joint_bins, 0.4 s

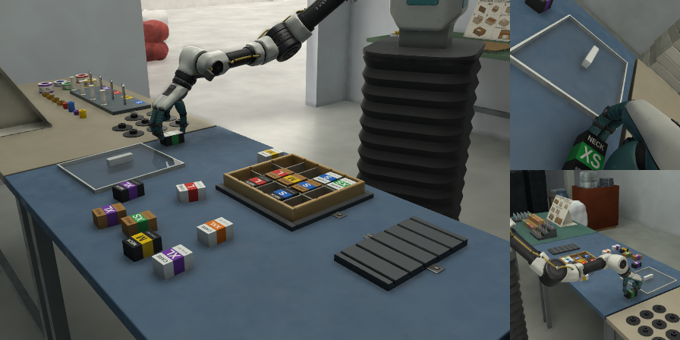R joints 13 46 70 37 -52 12, 466 -605 37, 0 0 -100, 92 -39 0, 55, tips 15 10 125, 24 80 125, 7 80 125, -10 40 62, -21 39 57. Torso joints 421. Base. Camera 1616 297 499, -81 -44 -38, -47 88 -2

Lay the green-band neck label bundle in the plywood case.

138 121 166 95 82 175 108 128 128 128 128 128 128 128 128 128 128 128 126 128 128 127 128 128 128 128
